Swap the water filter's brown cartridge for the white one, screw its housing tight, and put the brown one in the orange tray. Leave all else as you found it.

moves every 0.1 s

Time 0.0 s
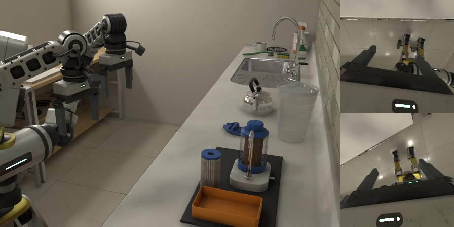C521 R440596477501600500449500414110e380569447 L457592538500600500449500414110e417572587

hold
R500498500 L500499500
R500495500e500495500 L500495500e500495500
R500489500e500488499 L500489500e500488500
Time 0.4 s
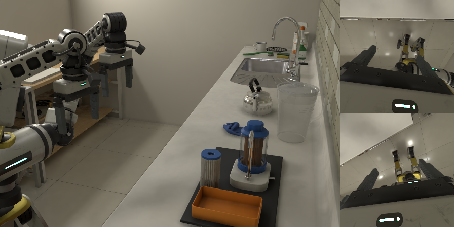C521 R440594477500600500449500414110e380569448 L457590538500600500449500414110e417571587

R500484500e499482499 L500483500e500482501
R500479500e500479500 L500479500e500479500
R500475500e501479502 L500475500e500477498
R500473500e502480503 L500474500e500477497
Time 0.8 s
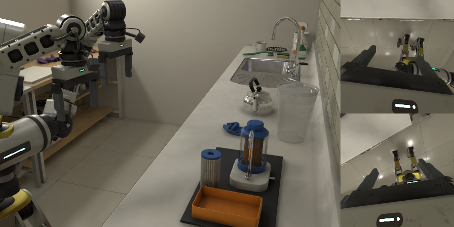C521 R440585477501600500449500414110e380560448 L457581538500600500449500414110e417562587

R500476500e501480502 L500476500e500479499
R500479500e500479500 L500479500e500479500
R500480500e500479500 L500480500e500479501
R500479500e500479500 L500479500e500479500
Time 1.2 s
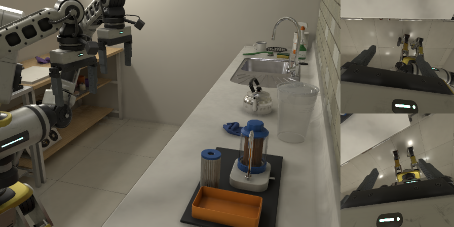C521 R440575477501600500449500414110e381552448 L457571538500600500449500414110e417553586

R500480500e500479500 L500479500e500479500
R500479500e500479500 L500479500e500479500
R500480500e500479499 L500480500e500479501
R500479500e500479500 L500480500e500479501
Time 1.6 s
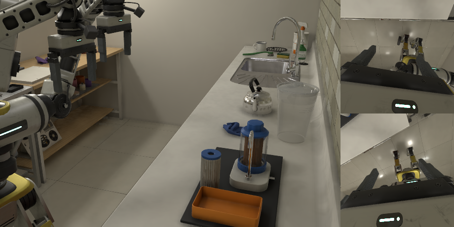C521 R440566477501600500449500414110e381543448 L457562538500600500449500414110e417544586

R500479500e500479500 L500479500e500479500
R500479500e500479500 L500479500e500479500
R500480500e500479500 L500479500e500479500
R500479500e500479500 L500479500e500479500
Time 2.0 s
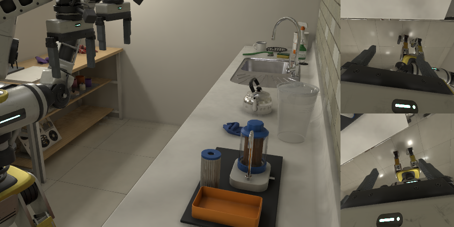C521 R440558477500600500449500414110e381534448 L457553538500600500449500414110e417535586

R500479500e500479500 L500479500e500479500
R500479500e500479500 L500479500e500479500
R500479500e500479500 L500480500e500479500
R500480500e500479499 L500481500e500480501
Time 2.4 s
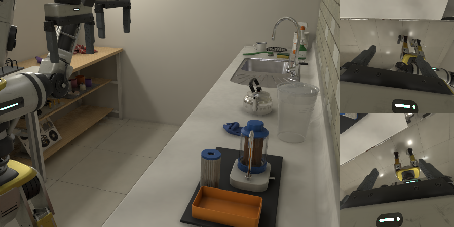C521 R440548477501600500449500414110e381525448 L457544538500600500449500414110e417526586

R500484500e498478498 L500484500e500481503
R500490500e498482497 L500489500e500485503
R500495500e499491498 L500495500
hold
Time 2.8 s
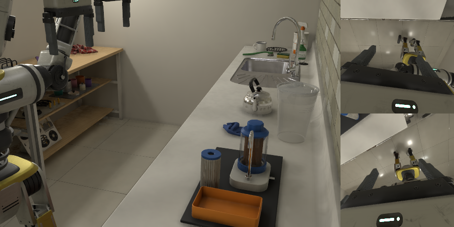C521 R440545477501600500449500414110e380518447 L457541538500600500449500414110e417520587

hold
hold
hold
B502500503
B512500515
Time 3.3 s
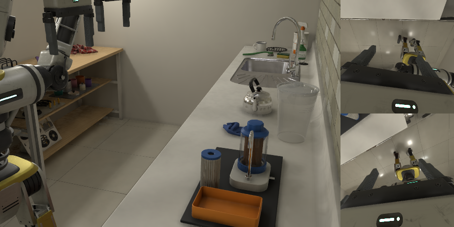C521 R440545477501600500449500414110e380518447 L457541538500600500449500414110e417520587

B525501534
R503501500 B537502549
L504501500 B543502556
B541502553
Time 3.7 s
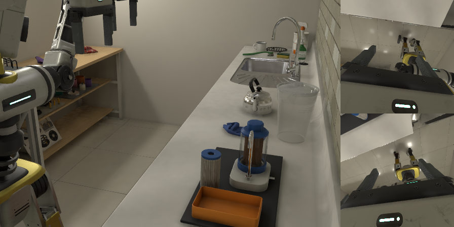C521 R456545481501600500460500408110e400518444 L465541544500600500461500408110e419520588

B532501542
B517500523
B504500504
L497499499 B498500489
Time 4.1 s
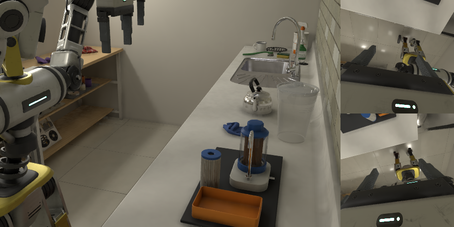C521 R466545485500600500468500405110e413518443 L470541548500600500468500405110e420520588

B498500477
R501500498 B500500467
B500500457
B500500448
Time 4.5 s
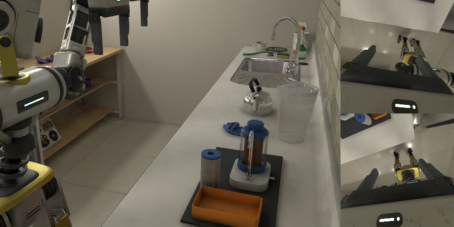C521 R464545477500600500459500409110e407518441 L473541540500600500460500409110e428520584

L499499499 B500500440
B501500434
B501500428
B500500423
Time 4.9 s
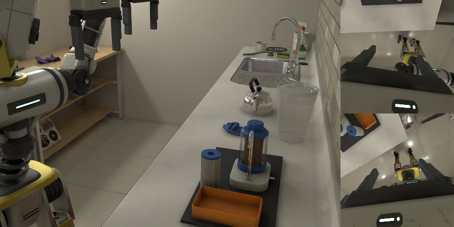C521 R458545461501600500443500418110e396518436 L479541521500600500443500418110e443520573

B500500420
B500500419
B500500419
B500500421
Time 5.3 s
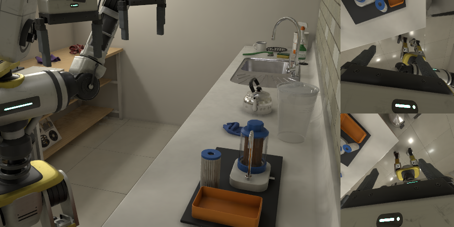C521 R447545444501600500425501434110e380518435 L482541497500600500425500434110e459520556

B500500424
B500500429
B500500435
B500500442
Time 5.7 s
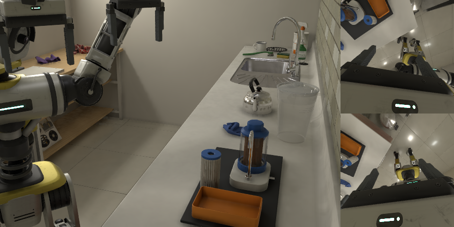C521 R435545433501600500414501450110e367518436 L479541478500600500414500449110e469520538

B500500450
B500500460
B500500470
L501500501 B500500481
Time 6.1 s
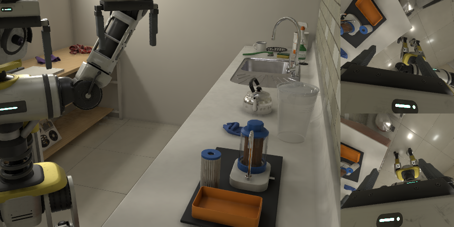C521 R424545425501600500407501463110e359518438 L475541463500600500407500463110e474520527

B500500492
R501500501
L500500501
hold
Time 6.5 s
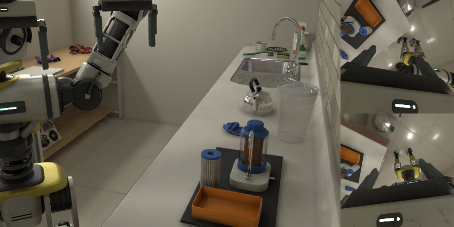C521 R424545425501600500407500464110e359518439 L475541462500600500407500464110e474520526

hold
L510507508500494500500
L521514518500488500496
L532521527500485500500
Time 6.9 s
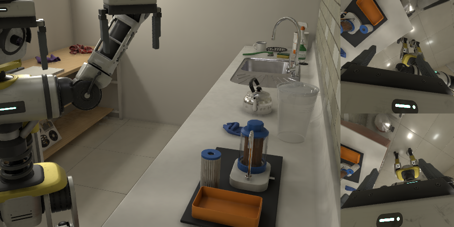C521 R423545425501600500407501464110e359518439 L478543464500600500409500459109e476523529

L537524532500483500500e515524529
L539526533500482500500e511525530
L539526533500482500495e508525529
L539526534501482500500e506525526
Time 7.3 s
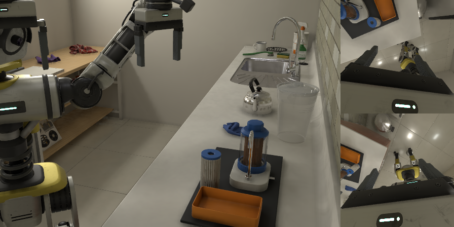C521 R424545425501600500407500464110e359518439 L495554479500600499424499435101e482533542

L539527534501482499500e503522524
L540527533501481499500e495514522
L541526532500481499496e494511518
L542525531500482499500e498513514
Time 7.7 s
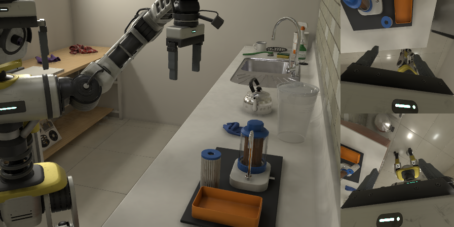C521 R424545425501600500407500464110e359518439 L512566493500600500444500417097e481541551

L544526529500482500497e503514509
L545526527501482500500e501505503
L546526525501481499500e500498498
L547525524501481499500e505500495
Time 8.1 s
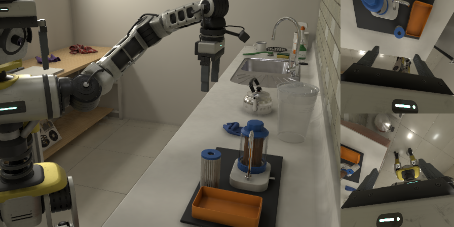C521 R424545425501600500407500464110e359518439 L530577505499600500468500405094e482544553

L548526523500481499496e512506492
L549527522500482499500
L548526522500482499497
L548526522500482499500
